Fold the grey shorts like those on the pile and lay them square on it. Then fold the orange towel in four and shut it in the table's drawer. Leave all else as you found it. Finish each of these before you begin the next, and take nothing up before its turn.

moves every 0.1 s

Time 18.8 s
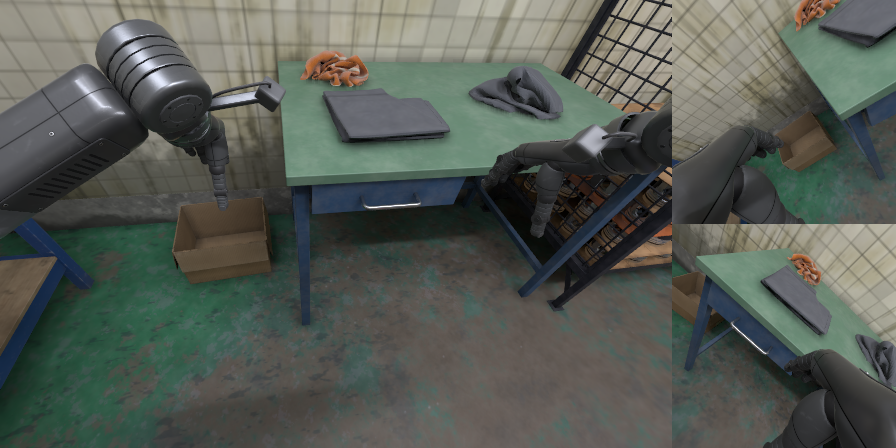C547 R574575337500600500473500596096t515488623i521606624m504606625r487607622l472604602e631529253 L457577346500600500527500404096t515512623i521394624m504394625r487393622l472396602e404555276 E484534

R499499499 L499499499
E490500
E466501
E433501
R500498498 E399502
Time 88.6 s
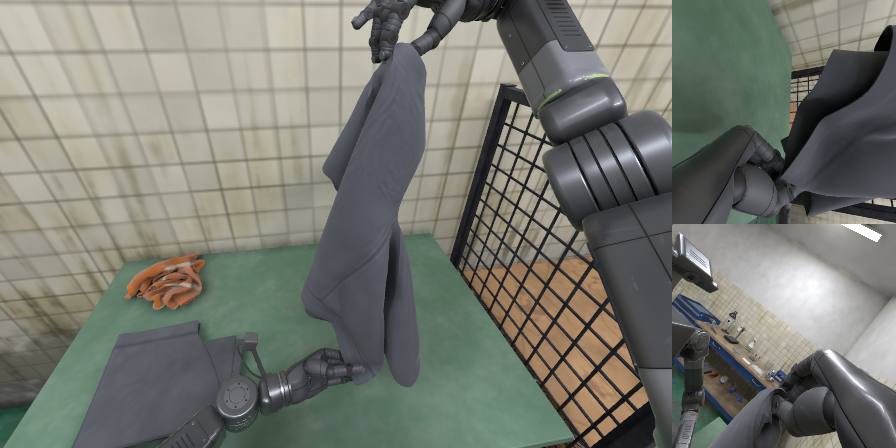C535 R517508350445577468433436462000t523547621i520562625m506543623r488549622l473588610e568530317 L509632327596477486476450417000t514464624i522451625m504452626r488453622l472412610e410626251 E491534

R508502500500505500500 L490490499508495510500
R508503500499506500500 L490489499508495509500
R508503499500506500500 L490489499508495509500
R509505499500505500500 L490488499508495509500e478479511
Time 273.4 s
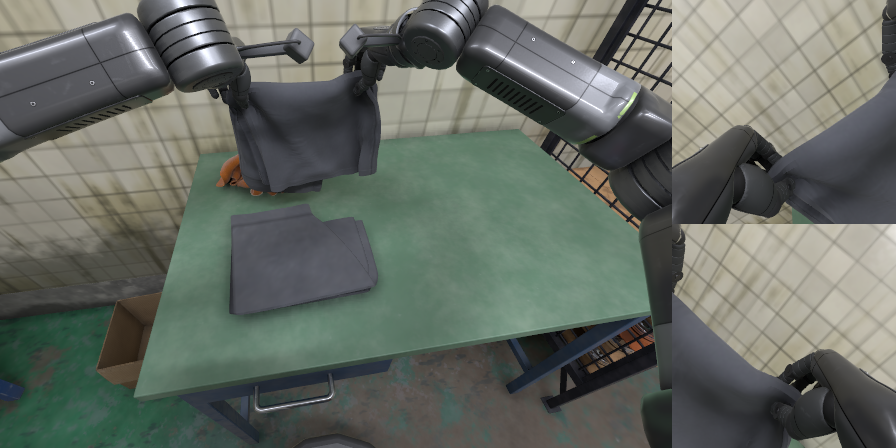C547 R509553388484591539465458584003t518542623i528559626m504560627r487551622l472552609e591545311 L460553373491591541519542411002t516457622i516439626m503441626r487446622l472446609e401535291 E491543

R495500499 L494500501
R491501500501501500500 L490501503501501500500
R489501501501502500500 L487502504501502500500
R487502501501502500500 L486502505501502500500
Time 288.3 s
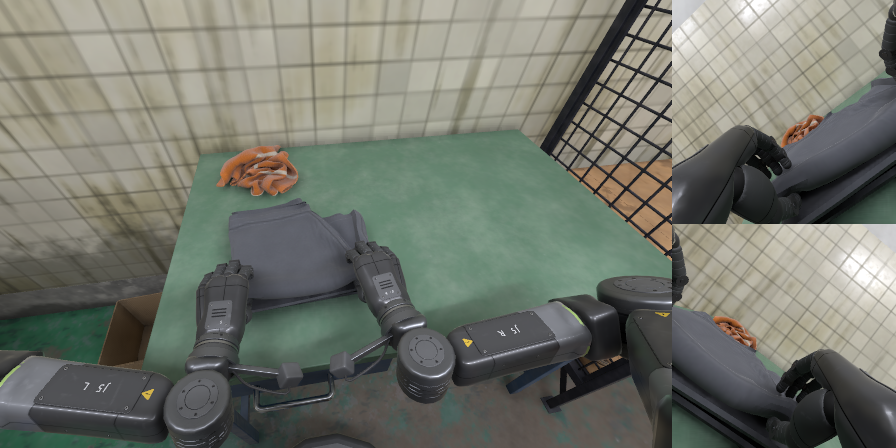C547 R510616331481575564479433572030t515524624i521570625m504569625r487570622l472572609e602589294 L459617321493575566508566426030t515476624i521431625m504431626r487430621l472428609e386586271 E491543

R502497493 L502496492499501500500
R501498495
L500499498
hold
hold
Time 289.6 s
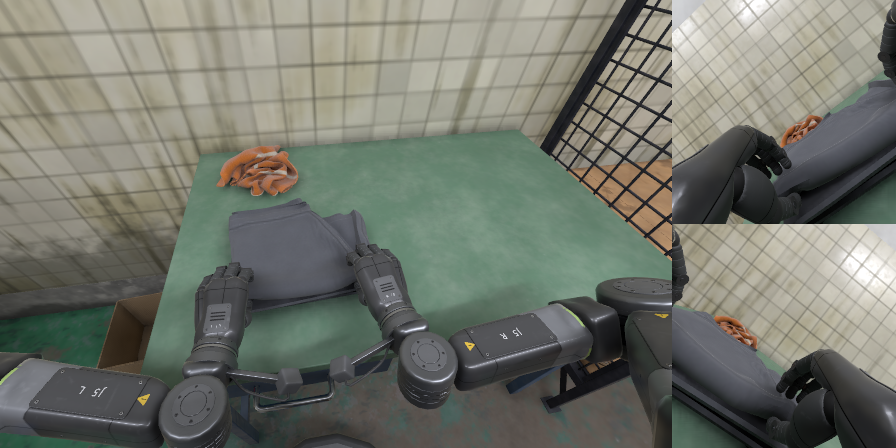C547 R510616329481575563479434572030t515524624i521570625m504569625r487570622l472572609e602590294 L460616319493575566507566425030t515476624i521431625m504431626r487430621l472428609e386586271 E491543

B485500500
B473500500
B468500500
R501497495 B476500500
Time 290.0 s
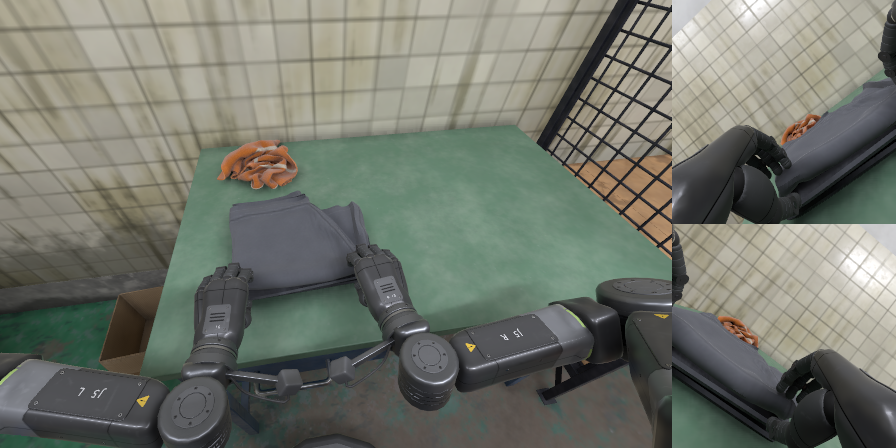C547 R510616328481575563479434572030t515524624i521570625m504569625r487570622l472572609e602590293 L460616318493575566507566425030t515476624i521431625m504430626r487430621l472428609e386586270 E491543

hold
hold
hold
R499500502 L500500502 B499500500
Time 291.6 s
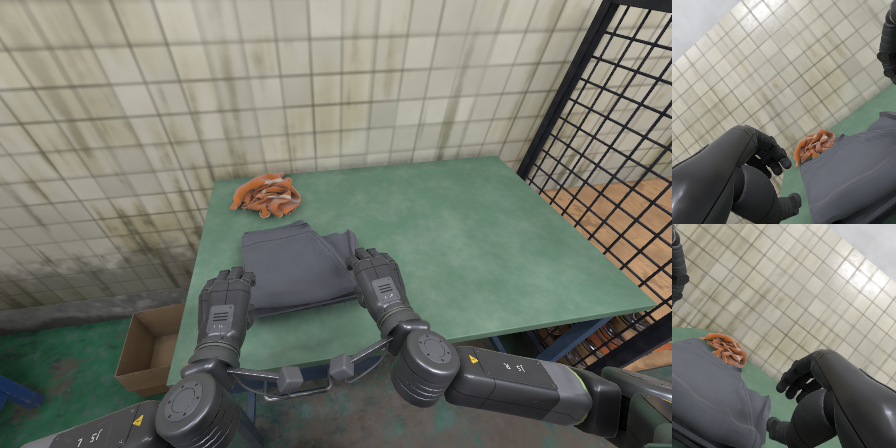C544 R509616336481575563479434572030t515524624i521570625m504569625r487570622l472572609e601610276 L459616326493575566507566425030t515476624i521431625m504431626r487430621l472428609e390609250 E491543

R500479500e492495477 L500479500e513497477
R500481500e490497474 L500481500e516499474
R500486500e488499470 L500486501500500500500e518500471
Re488505473 Le518506474
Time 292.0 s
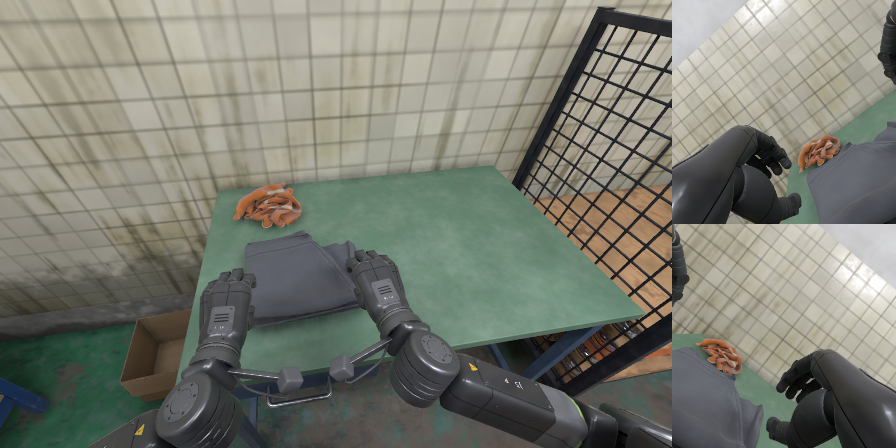C543 R509617337481575563479434572030t515524624i521570625m504569625r487570622l472572609e597618267 L459617327493575566507566425030t515476624i521431625m504431626r487430621l472428609e396619241 E491543

L500499500
hold
R500498501500500500500
hold
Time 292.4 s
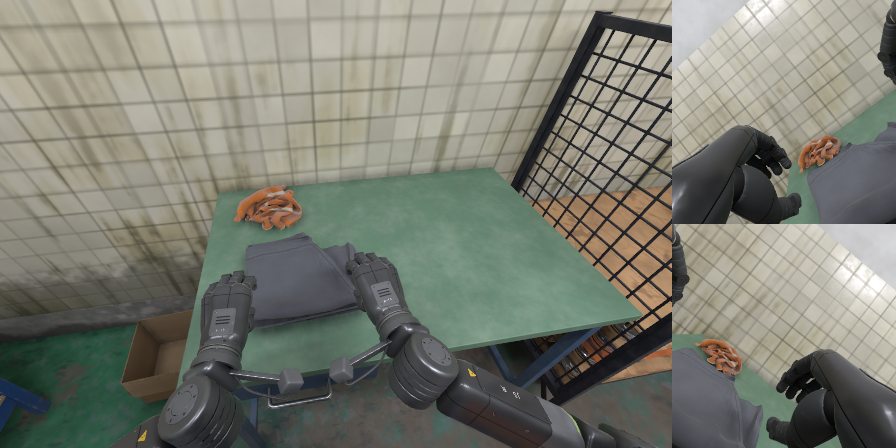C543 R509618337481575563479434572030t515524624i521570625m504569625r487570622l472572609e595621263 L459618327493575566507566425030t515476624i521431625m504431626r487430621l472428609e398621237 E491543

R500499501
R502498501t500494500i500506500m500506500r500506500l500506500 L498499503499500500500t500506500i500494500m500494500r500494500l500494500
R504497501499500500500t500488500i500511500m500512500r500512500l500511500 L495500509t500511500i500489500m500489500r500489500l500489500
R508496501497499499500t500483500i500516500m500516500r500514500l500516500 L489501517498499499500
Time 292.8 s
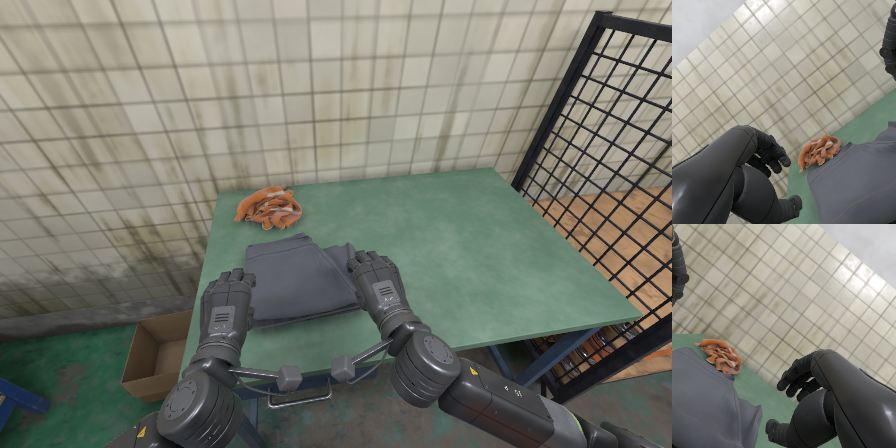C543 R509618337481575563479434572035t515522624i521572625m504572625r487573622l472575609e596620263 L458618328493575565507566425035t515478624i521428625m504428626r487427621l472425609e398621238 E491543

R512494502496499499500t500485500i500515500m500515500r500515500l501512500 L485503524496499499500
R515493502495498498500 L481503529495499499500
R516493502495498498500i500504500l500503499 L481503531495500500500
R516493503496498498500 L481503531495500500500
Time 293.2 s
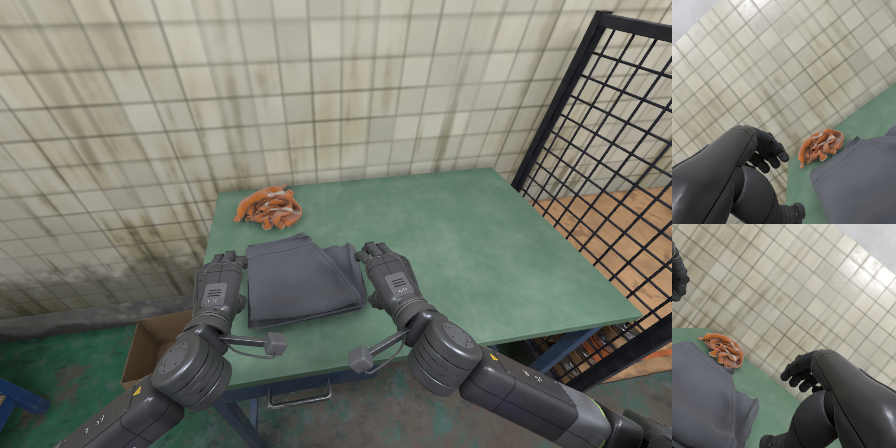C543 R515616337482580558476439576069t515505624i521589625m504589625r487589622l473589609e602615266 L451620339494579561508561421051t515486624i521420625m504420626r487419621l472417609e395617243 E491543

R516493502496499499500 L481503530495499499500
R516493502495499499500 L481503530495499499500
R517493502495499498500 L481503530496499499500e494488518
R516493502496498498500 L480503530496499499500
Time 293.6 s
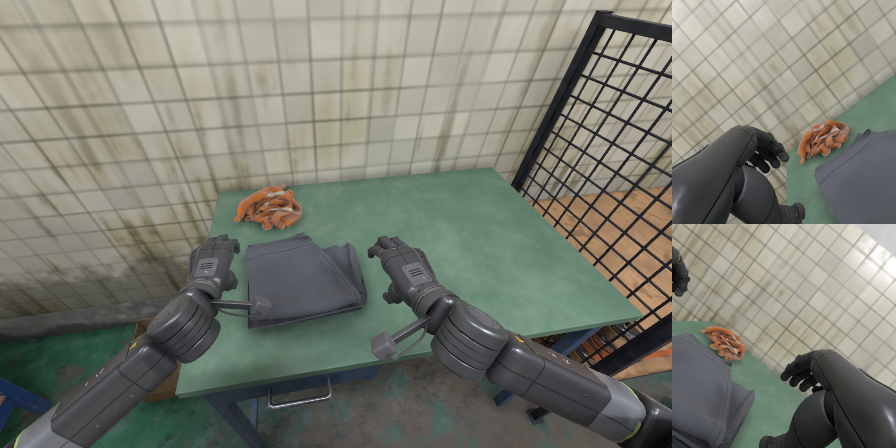C543 R522613338482583552473445579070t515505624i521589625m504589625r487590622l473589609e609608268 L443622351494583555510555417051t515486624i521420625m504420626r487419621l472417609e393613251 E491543

R515493502496498498500 L481503529495499499500
R516493502495498498500 L481503529495499500500
R516493502495498498500 L481503530496500500500
R516493501496499499500 L481503530496500499500
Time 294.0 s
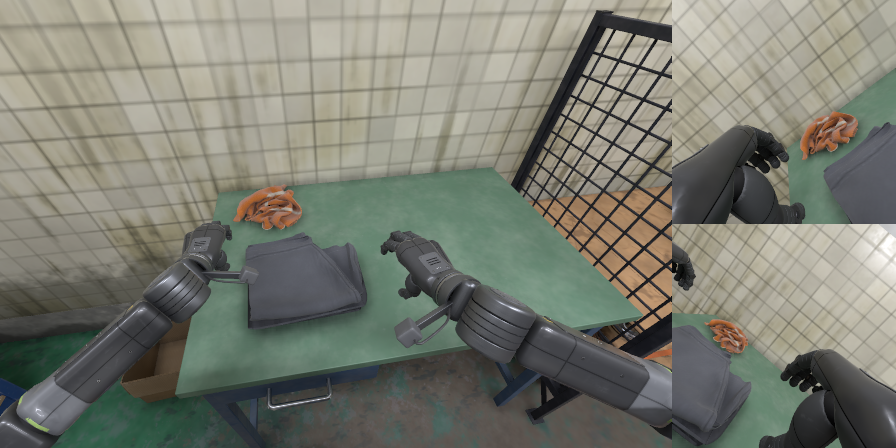C543 R527611338483587547470450581070t515505624i521589625m504589625r487590622l473589609e616598268 L436623362494587549511550414051t515486624i521420625m504420626r487419621l472417609e392609258 E491543

R515493501496499499500 L481503530495499499500
R516492501495498498500 L480503530495499499500
R516492502495498498500 L480503530496499500500
R516492502496498498500 L480503529496499500500e502486521
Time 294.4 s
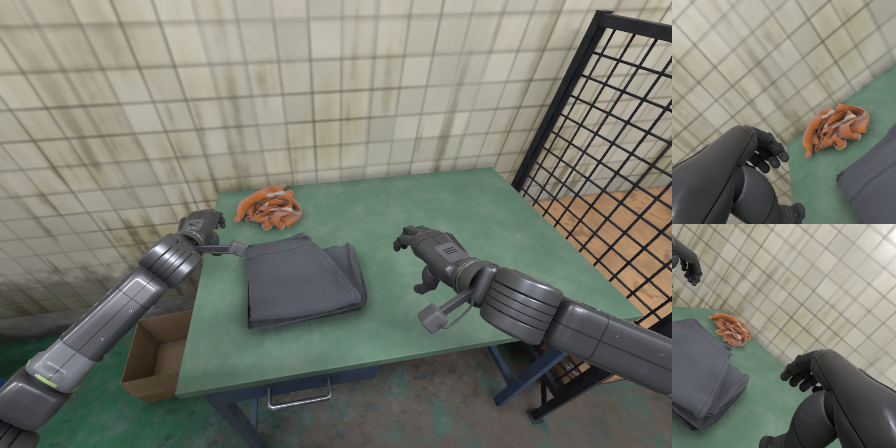C543 R535609339484590540466457584070t515505624i521589625m504589625r487590622l473589609e623588268 L427625375494590543512543411051t515486624i521420625m504420626r487419621l472417609e393605265 E491543

R516494501496499498500 L482503529495499499500
R516493501496499498500 L481503529495499499500
R515493501495498499500 L481503529496499499500
R514493501496498499500 L483502526497500500500
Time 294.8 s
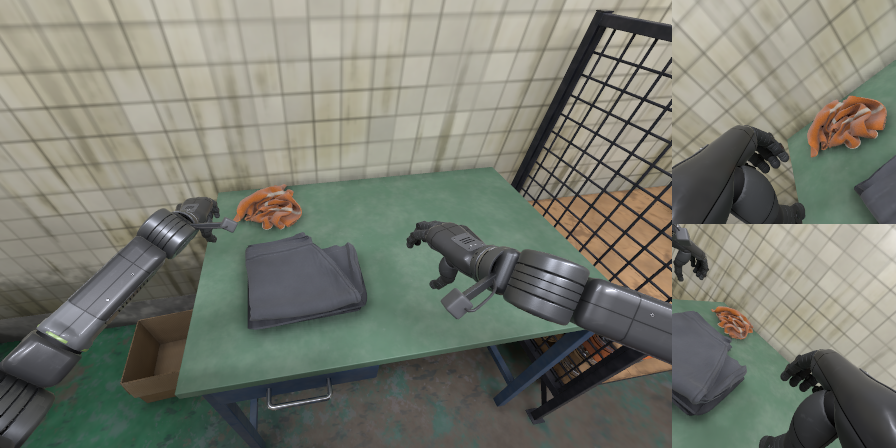C543 R540607339485593535464462585070t515505624i521589625m504589625r487590622l473589609e628577266 L421627386495593537514537408051t515486624i521420625m504420626r487419621l472417609e395599275 E491543

R511495501497499499500 L486501519497500500500
R506496500 L492500511
hold
hold
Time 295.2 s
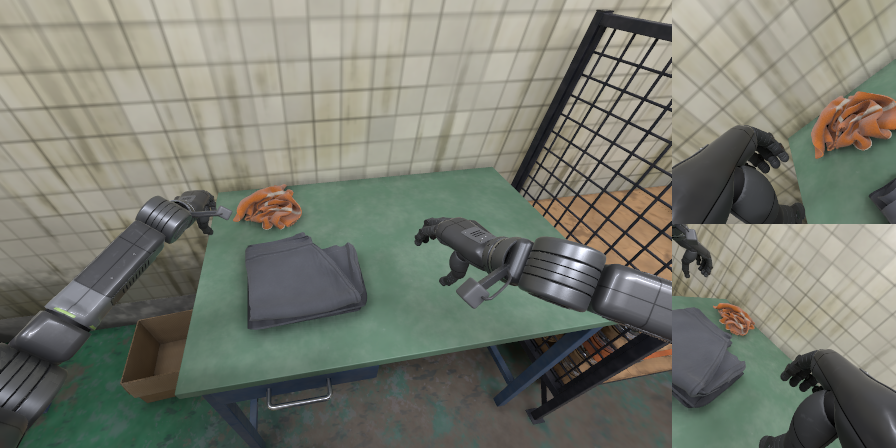C543 R544605340486594531463466586070t515505624i521589625m504589625r487590622l473589609e630572265 L416628393495594533514534407051t515486624i521420625m504420626r487419621l472417609e398596279 E491543

R499499498
hold
L499499499
hold
hold
R499499498
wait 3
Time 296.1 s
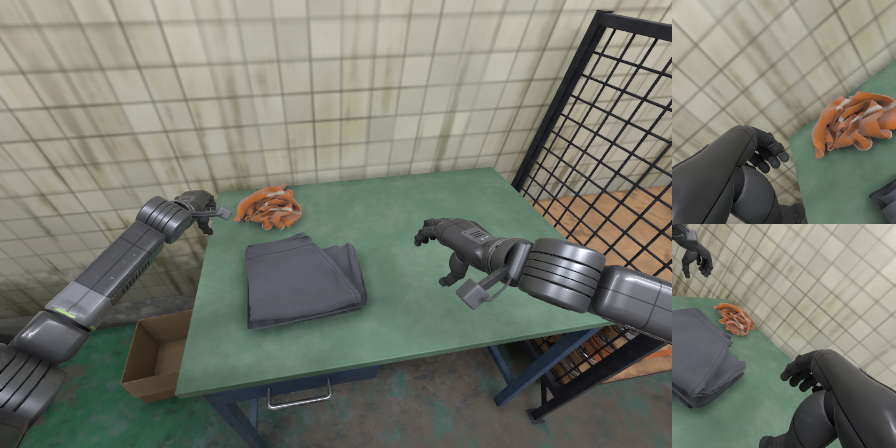C543 R544605340486594531463466586070t515505624i521589625m504589625r487590622l473589609e630572265 L416628393495594534514534407051t515486624i521420625m504420626r487419621l472417609e398596279 E491543

B504500500
B514498500
B528497499
B540495498
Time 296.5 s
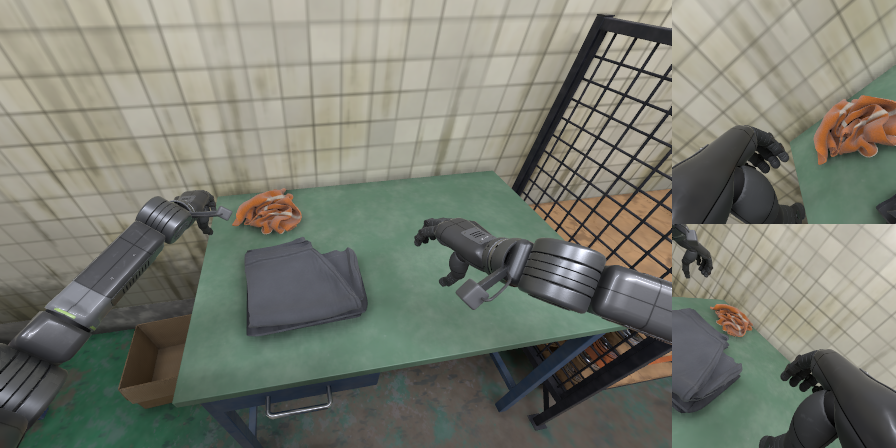C543 R544604340486594532463465586070t515504624i521589625m504589625r487590622l473589609e630572266 L416627394495594534514535407051t515486624i521420625m504420626r487419621l472417609e398596280 E491543

B549494498
B552494499
B549495499
B542495499
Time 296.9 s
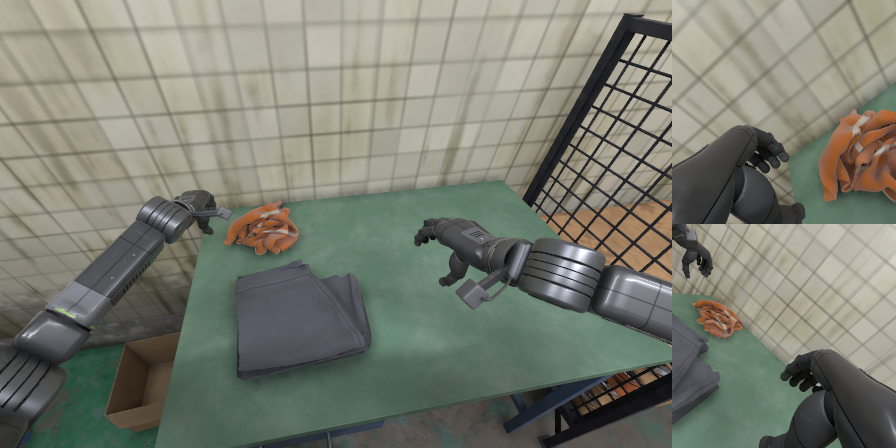C543 R544606339486594531463466586070t515505624i521589625m504589625r487590622l473589609e629572263 L416628393495594533514534407051t515486624i521420625m504420626r487419621l472417609e398596277 E491543

B530496499
B515498499
hold
hold
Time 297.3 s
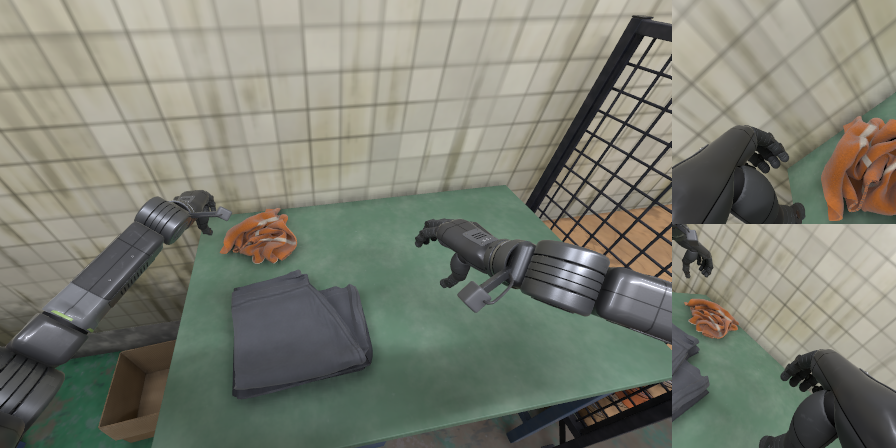C543 R544605338486594531463466586070t515505624i521589625m504589625r487590622l473589609e630571263 L416627392495594534514534407051t515486624i521420625m504420626r487419621l472417609e397596277 E491543

hold
hold
R499501505499500500500
hold
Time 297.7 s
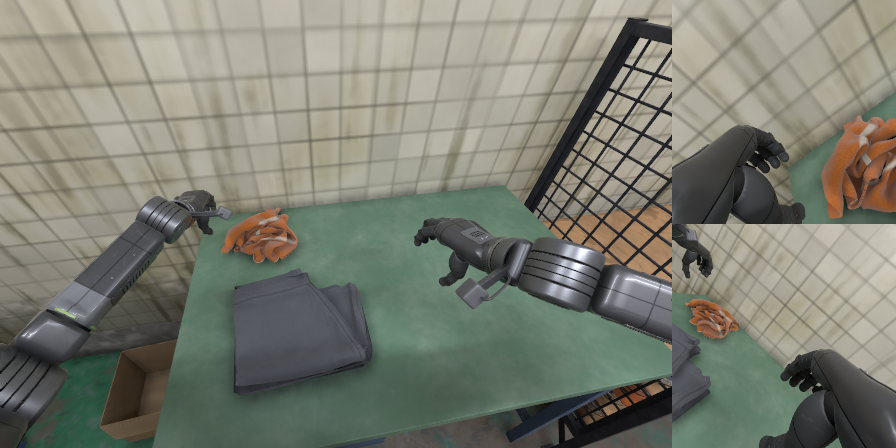C543 R544605340486594531463466586070t515504624i521589625m504589625r487590622l473589609e630572265 L416628393495594534514534407051t515486624i521420625m504420626r487419621l472417609e398596279 E491543

hold
hold
R500498497
hold
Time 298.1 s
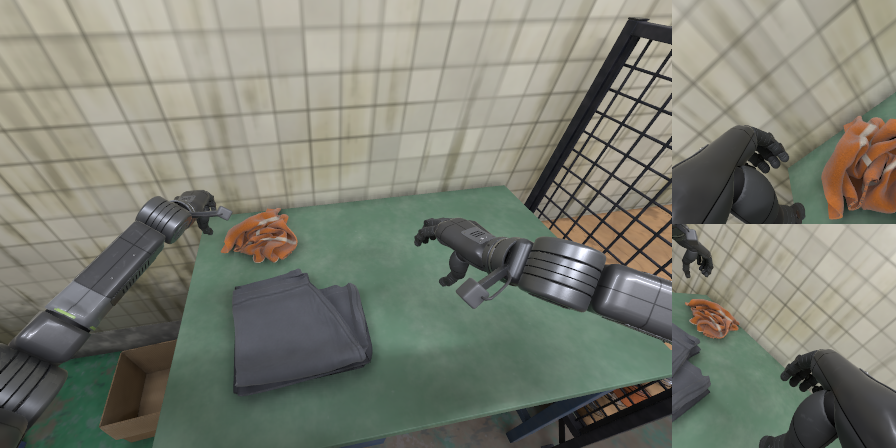C543 R544605340486594531463466586070t515504624i521589625m504589625r487590622l473589609e630572265 L416628393495594534514534407051t515486624i521420625m504420626r487419621l472417609e398596279 E491543

L500500500
L500504501
L499509501
R499499499 L499515502
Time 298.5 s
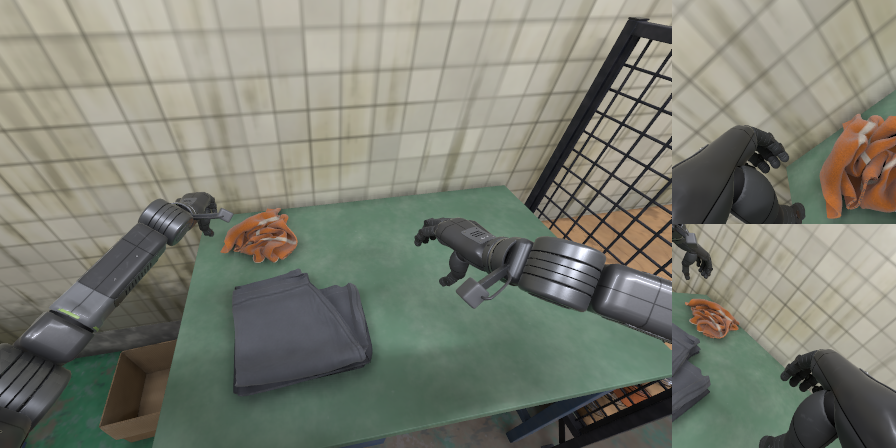C543 R544605340486594531463466586070t515504624i521589625m504589625r487590622l473589609e630572265 L416630394495594534514534407051t515486624i521420625m504420626r487419621l472417609e398597279 E491543

L499519503499500500500
L498521503
L498521503
L499521503500500500500
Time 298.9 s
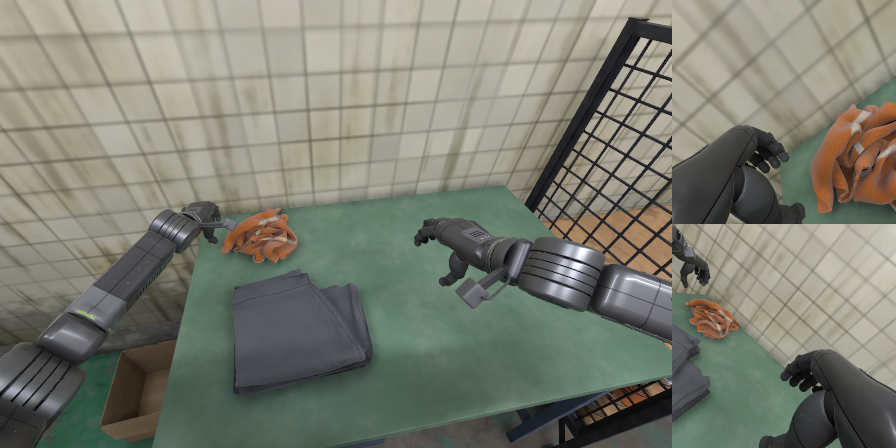C543 R544605340486594531463466586070t515504624i521589625m504589625r487590622l473589609e629572265 L416639395495594532514533407051t515486624i521420625m504420626r487419621l472417609e402599280 E491543

L499521503
L499521503499500500500
L498521503
L498520504
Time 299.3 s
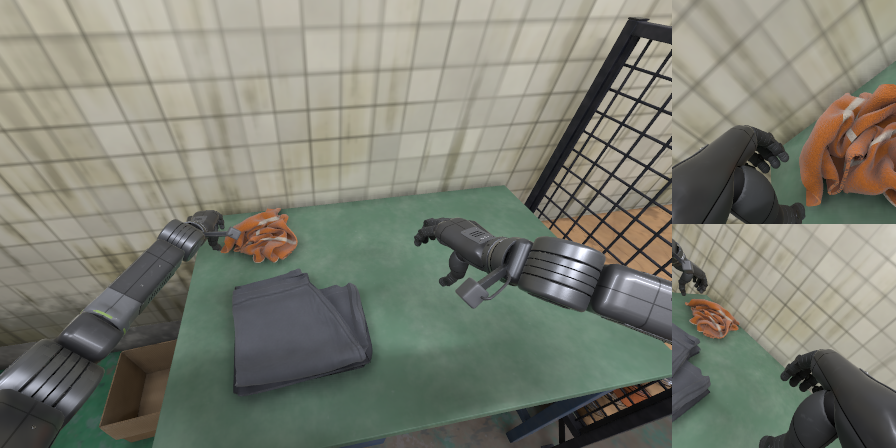C543 R544605340486594531463466586070t515504624i521589625m504589625r487590622l473589609e629572265 L415649397495595531514532406051t515486624i521420625m504420626r487419621l472417609e406600282 E491543

L499519503500500499500
L499515502
L499509501500499500500
L499504500
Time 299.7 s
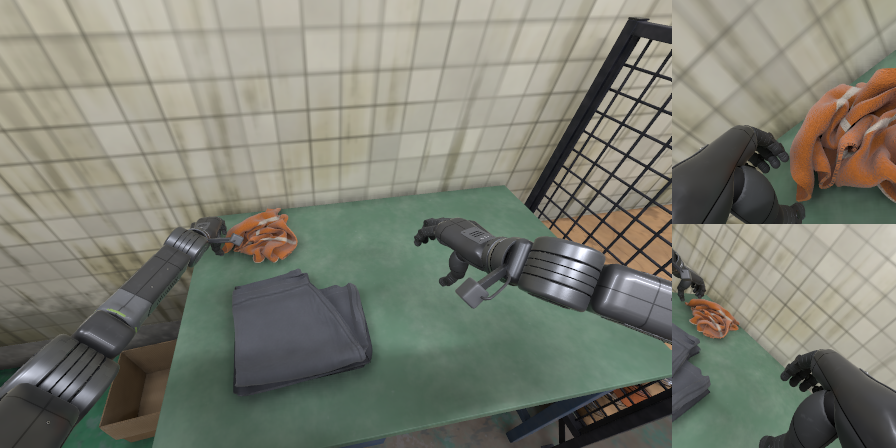C543 R544605340486594531463466586070t515504624i521589625m504589625r487590622l473589609e629572265 L415654398495595531515531406051t515486624i521420625m504420626r487419621l472417609e410601284 E491543

L500500499500500500500
hold
hold
hold
L499500499
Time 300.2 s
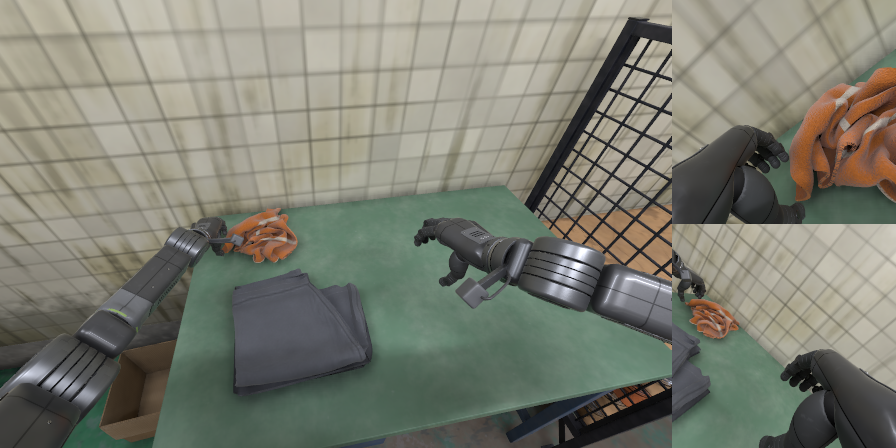C543 R544605340486594531463466586070t515504624i521589625m504589625r487590622l473589609e629572265 L415655398495595531514531406051t515486624i521420625m504420626r487419621l472417609e410601284 E491543

L499501499
L500503499
L500503499
L499503499
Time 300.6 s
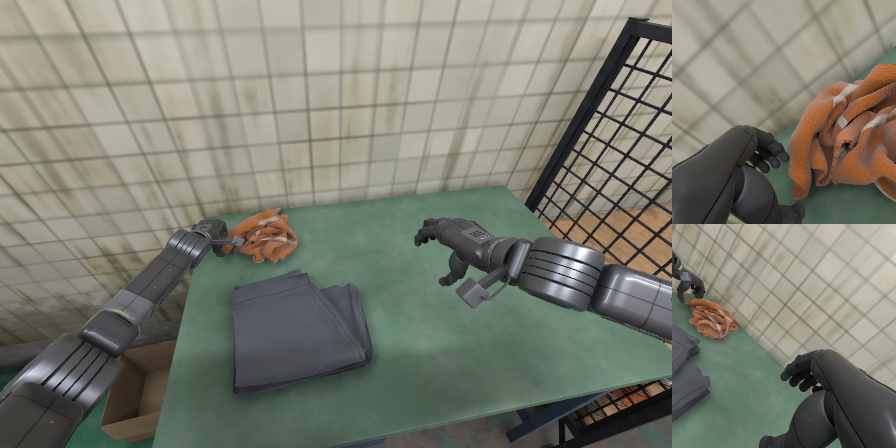C543 R544605340486594531463466586070t515504624i521589625m504589625r487590622l473589609e629572265 L415656398495595531515531406051t515486624i521420625m504420626r487419621l472417609e411601284 E491543

L499503499
L500503499
L500503499
L499503499
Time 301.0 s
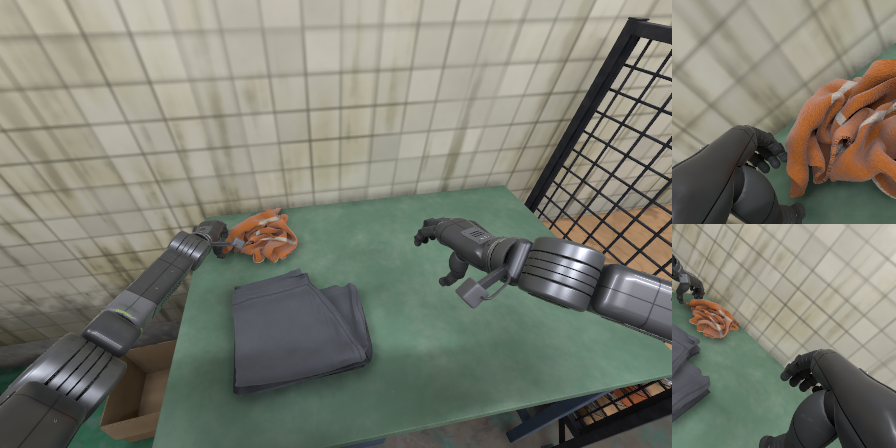C543 R544605340486594531463466586070t515504624i521589625m504589625r487590622l473589609e629572265 L415658398495595531515531406051t515486624i521420625m504420626r487419621l472417609e412601285 E491543

L499503499
L500503499
L500503499
L499503499
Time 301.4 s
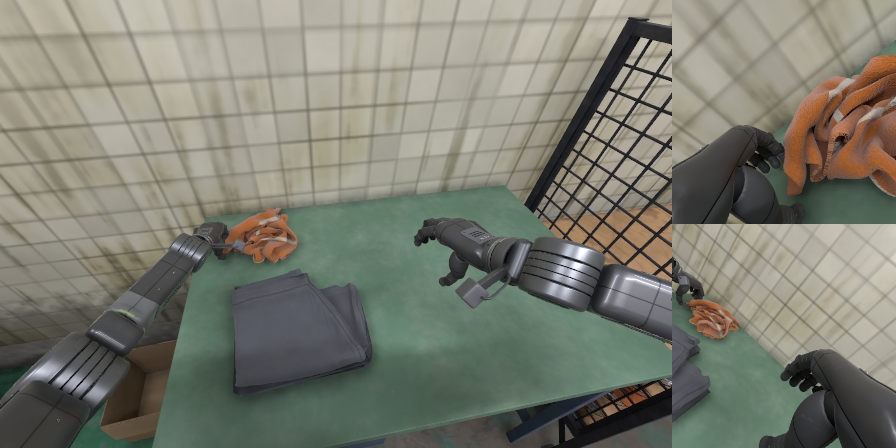C543 R544605340486594531463466586070t515504624i521589625m504589625r487590622l473589609e629572265 L415659398495595531514531406051t515486624i521420625m504420626r487419621l472417609e413601285 E491543

L499499499
hold
hold
hold
hold
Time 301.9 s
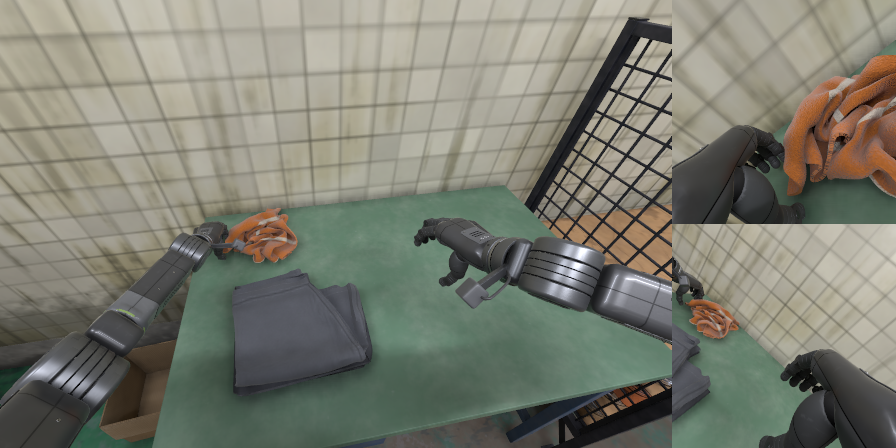C543 R544605340486594531463466586070t515504624i521589625m504589625r487590622l473589609e629572265 L415659398495595531514531406051t515486624i521420625m504420626r487419621l472417609e413601285 E491543

hold
Lt500496500i500503500m500503500r500503500l500503500
Lt500493500i500505500m500505500r500505500l500505500
Lt500494500m500505500l500505500
Lt500495500i500505500m500506500r500505500l500505500
